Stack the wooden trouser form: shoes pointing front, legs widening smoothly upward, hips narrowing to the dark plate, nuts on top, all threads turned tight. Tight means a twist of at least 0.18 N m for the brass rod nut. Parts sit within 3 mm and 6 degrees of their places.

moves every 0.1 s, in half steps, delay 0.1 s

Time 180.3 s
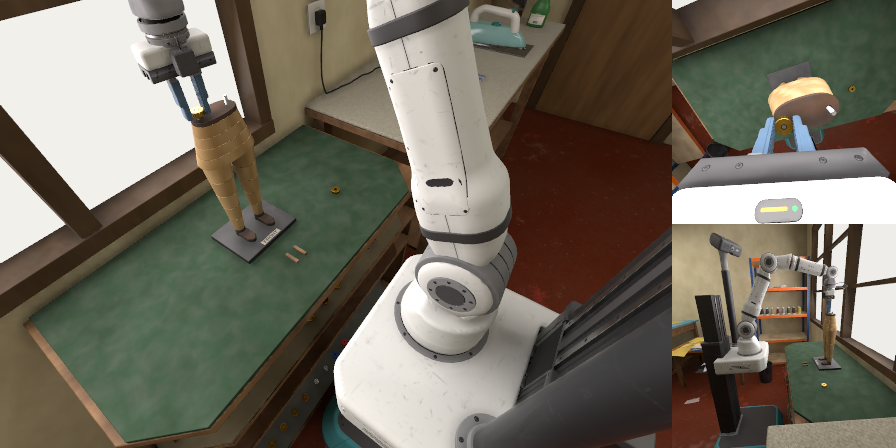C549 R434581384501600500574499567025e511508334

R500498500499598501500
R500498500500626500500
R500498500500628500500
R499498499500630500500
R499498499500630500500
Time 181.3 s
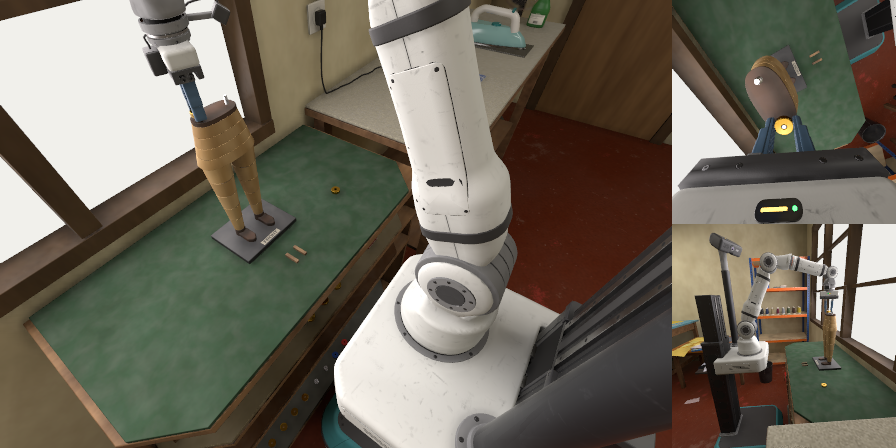C549 R435581384501600500543499410025e511507334

R497498500500628500500
R497498500501630501500
R497498500501630501500
R499498501500628503500
R499498501499628501500
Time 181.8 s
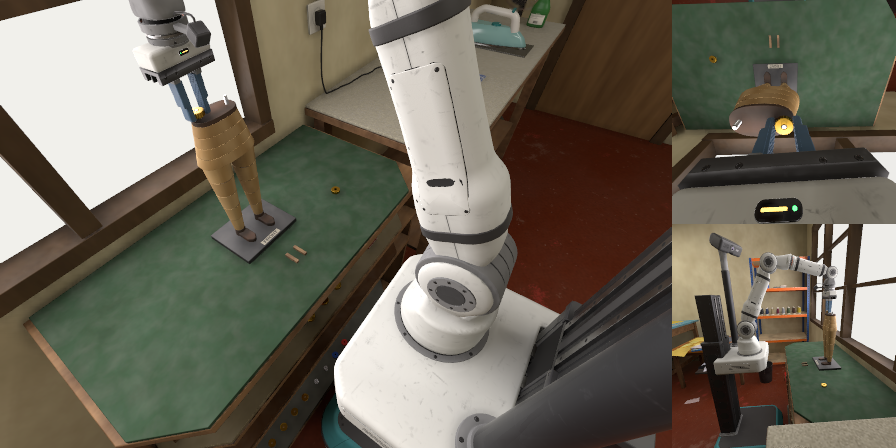C549 R435581384501600500438501422025e511507334

R499498501500630500500
R499498501500630500500
R499498501500630500500
R499498501500628500500
R500498503500628500500
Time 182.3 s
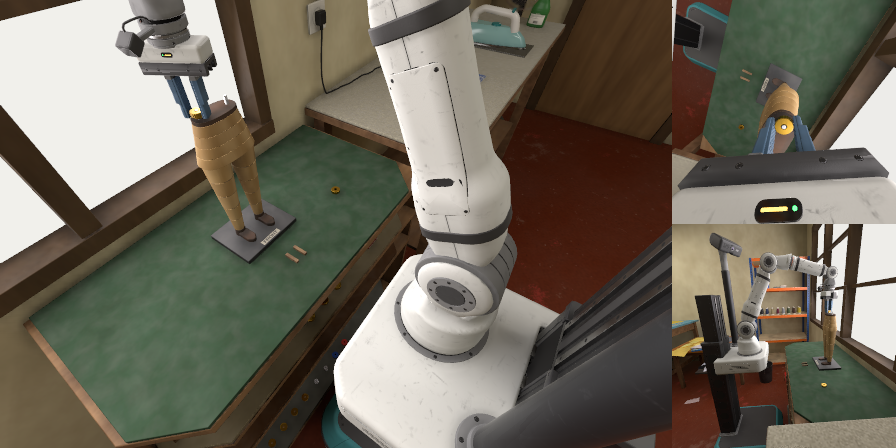C549 R434582384501600499402501521025e511508334

R500498503500628500500
R500498503500630500500
R501498501500630500500
R501498501500630500500
R501498501500620500500
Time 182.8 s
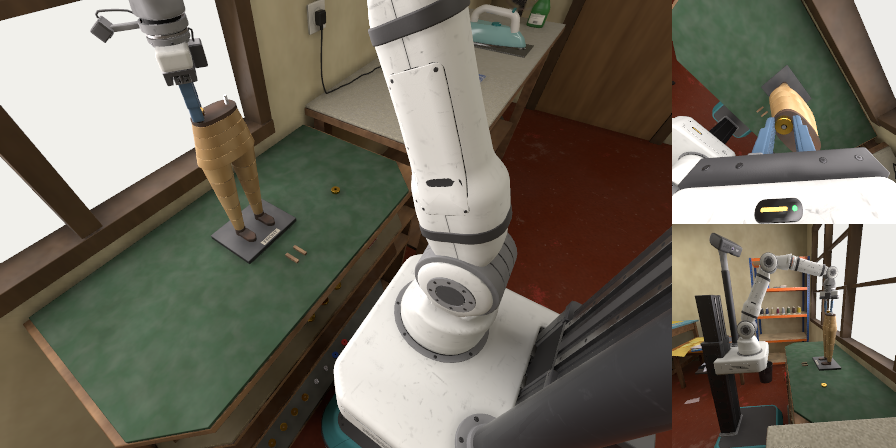C549 R434582384501600499475501597025e511507334

R500498500500580500500
R500498500500534500500
hold
hold
hold
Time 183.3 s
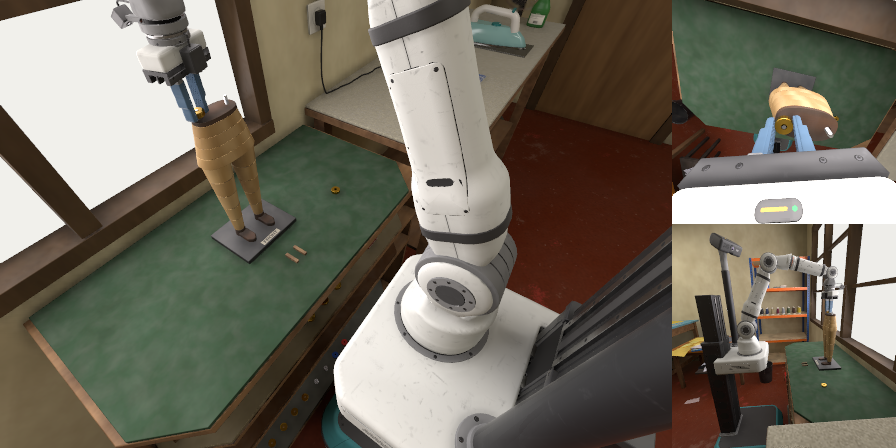C549 R434582384501600500532500595025e511507334

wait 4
R500496500500500500510
R500496500500500500508
hold
hold
R500502500500474500500
R500500500500426500500
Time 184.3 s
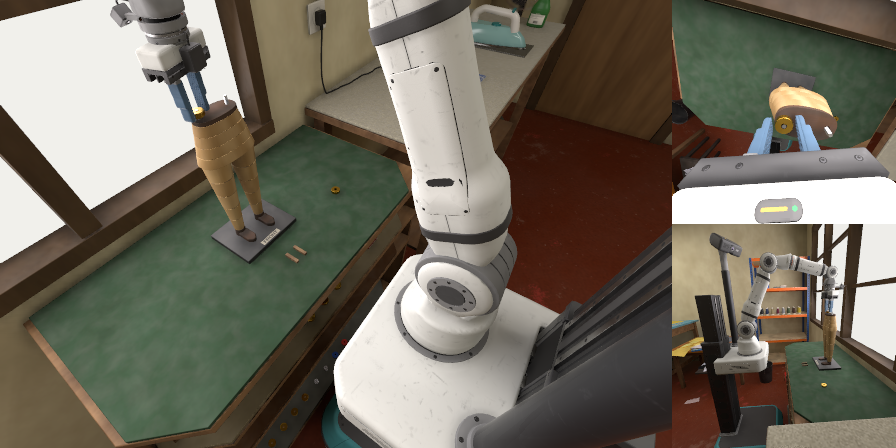C549 R434581384500600500532500595033e511507334

R501500499500388500500
R501500499500374500500
R500500500500372500500
R500500500500370500500
R500500500500370500500
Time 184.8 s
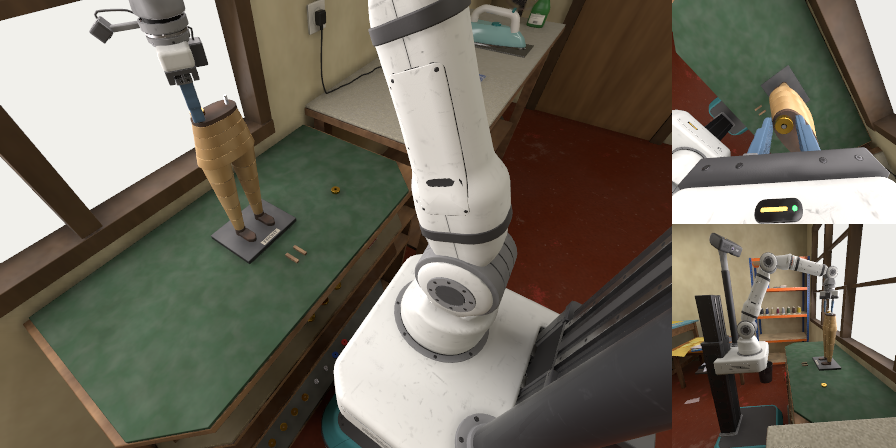C549 R434581384501600500449501586033e511507334

R500500500500372500500
R500498500500372500500
R500498500500372500500
R500500500501370501500
R500500500501370501500
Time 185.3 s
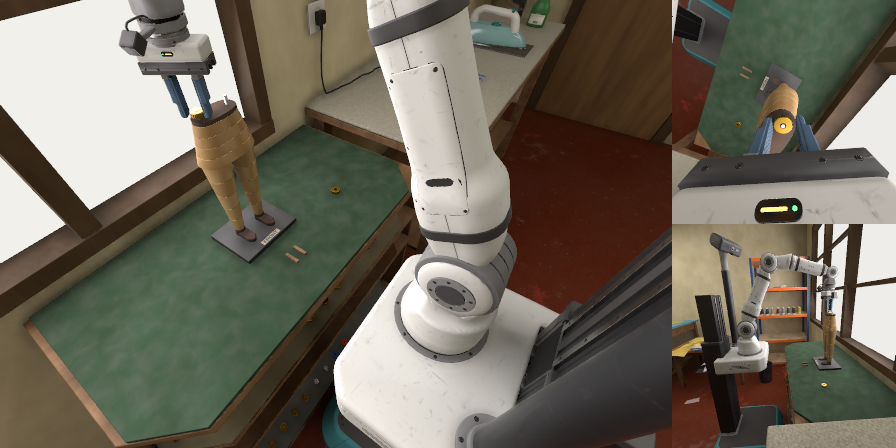C549 R434581384501600499400501492033e511508334

R503500500500372500500
R500498500501372499500
R500500500501372499500
R500500500500370500500
R501500499500370500500
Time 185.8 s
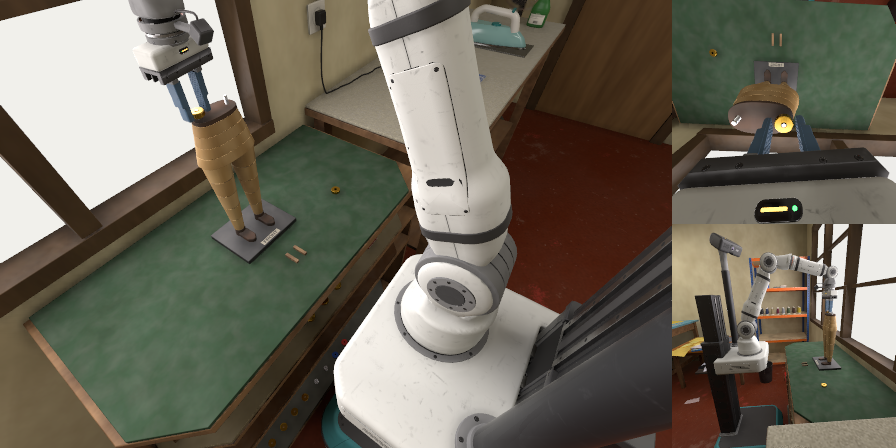C549 R434581384501600500463500407033e511507334

R501500501500372500500
R500498500500372500500
R500500500500372500500
R500500500500370500500
R501500499501370501500
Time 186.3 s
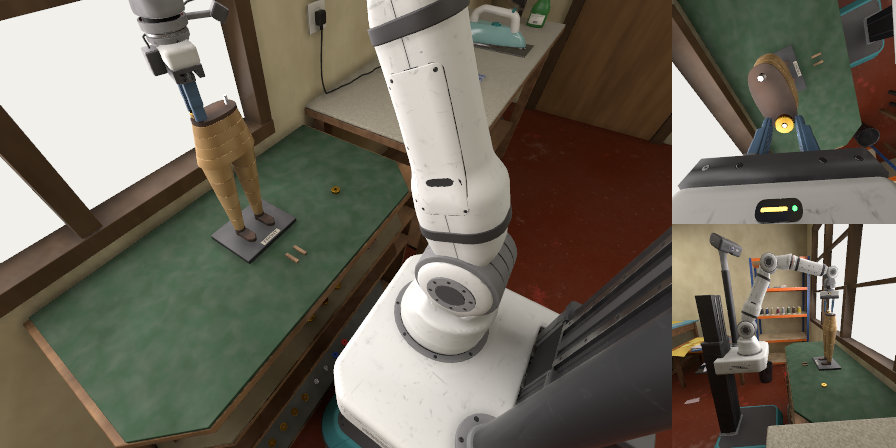C549 R434581384501600499567499425033e511508334

R500498500501372501500
R500498500500372500500
R500500500500372500500
R500500500500370500500
R500500500501398501485
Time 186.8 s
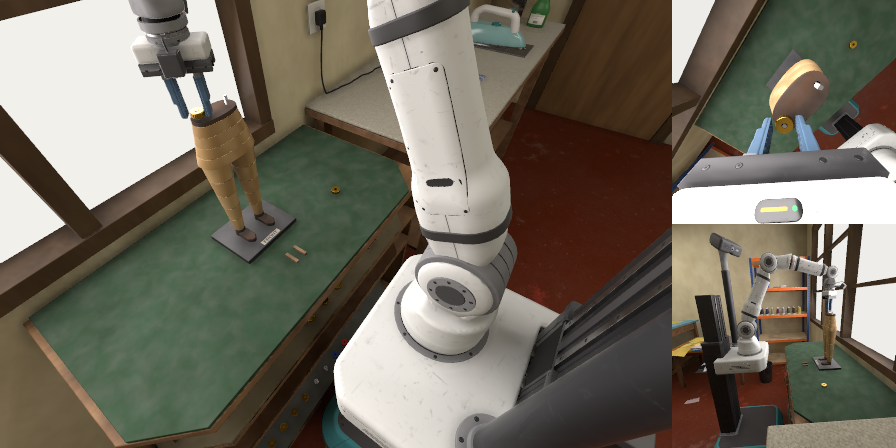C549 R434581384501600499596499526033e511508334

R500498500501444501500
R500500500
hold
hold
hold
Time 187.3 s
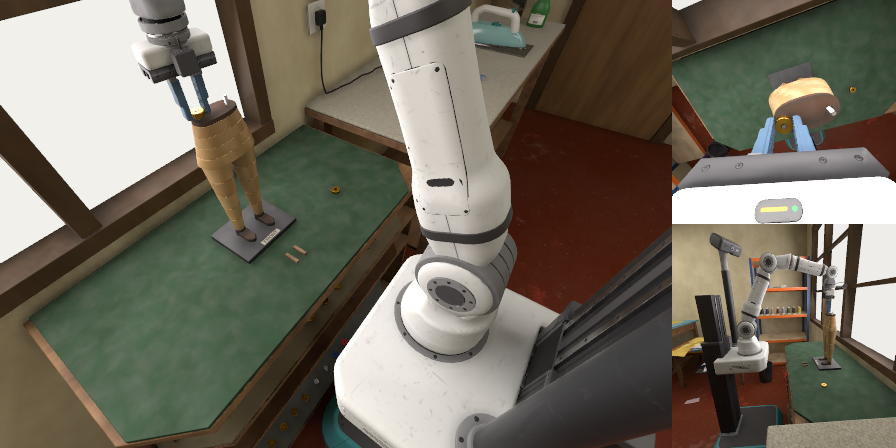C549 R434581384500600500574500567025e511507334

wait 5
R499502499
hold
hold
R499502499500550500500
R499502499499598499500
R499502499499628499500
R499502499500630500500
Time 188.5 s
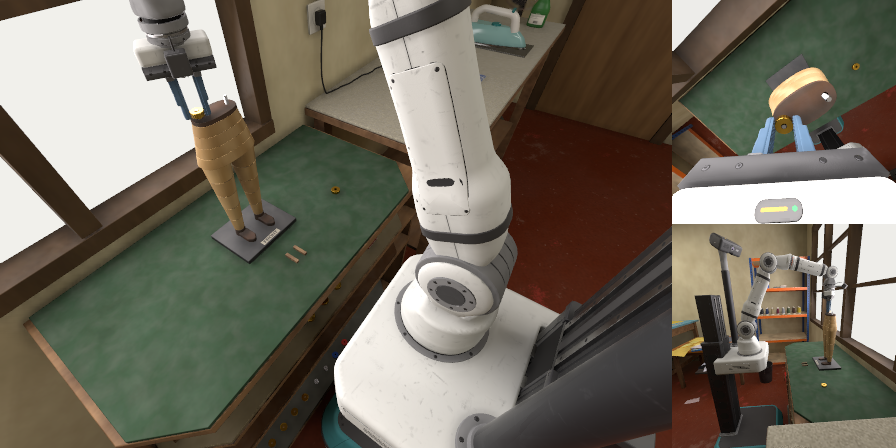C549 R434581384501600500595499532025e511507334

R499502499500630500500
R499502499500630500500
R499502499499630501500
R499502499499630501500
R499502499499630501500
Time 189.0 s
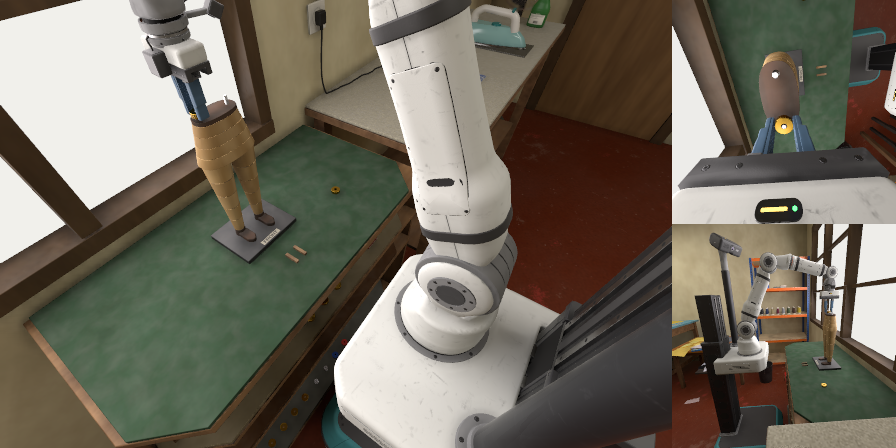C549 R434581384501600500570499429025e511507334

R497502500500632500500
R497502500500632500500
R497502500500630500500
R497502500499630501500
R497502500499630501500
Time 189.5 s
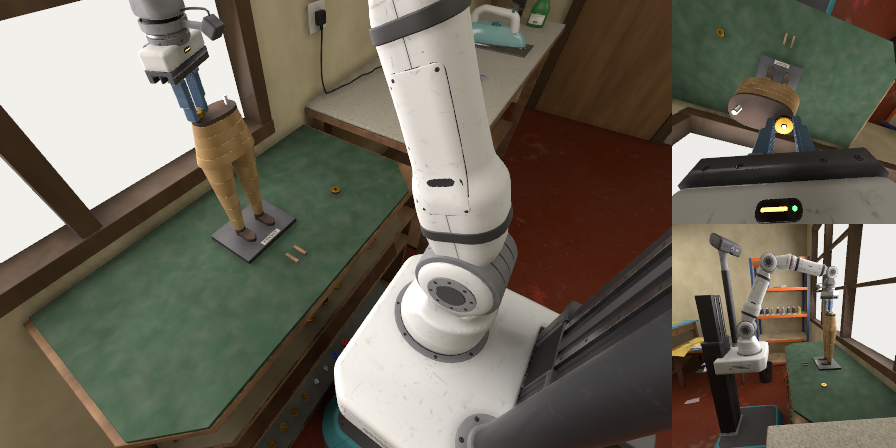C549 R435581384501600500468500405025e511507334

R497502500500630500500
R497502500500630500500
R497502500500630500500
R499502501500630500500
R499502501500630500500
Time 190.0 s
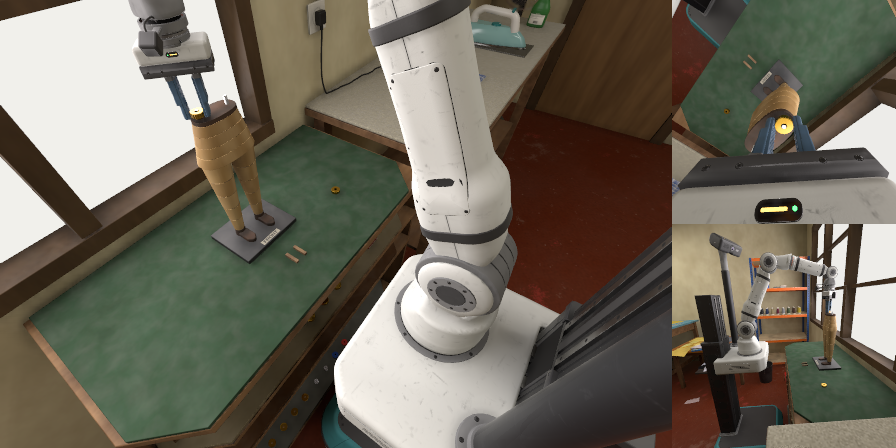C549 R434581384501600500401501487025e511508334

R499502501500632500500
R499502501500630500500
R499502501500630500500
R499502501500628500500
R500502500500628500500
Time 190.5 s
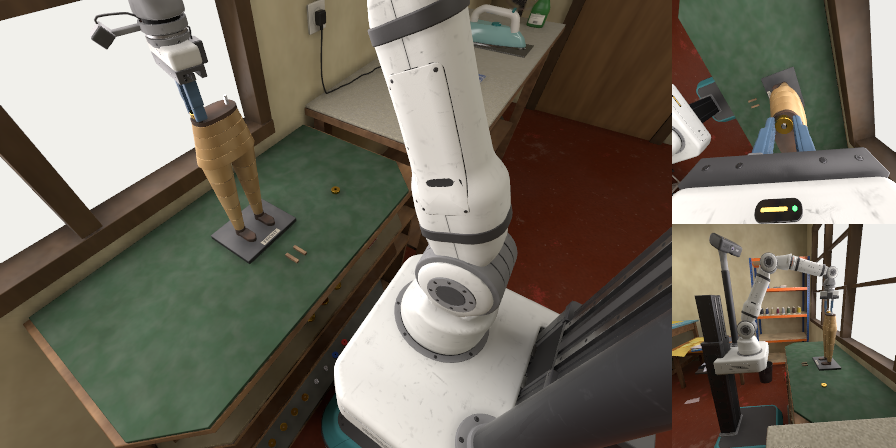C549 R434581384501600499445501583025e511508334

R500502500500628500500
R500502500500622500500
R500502500500580500500
R500502500500534500500
hold
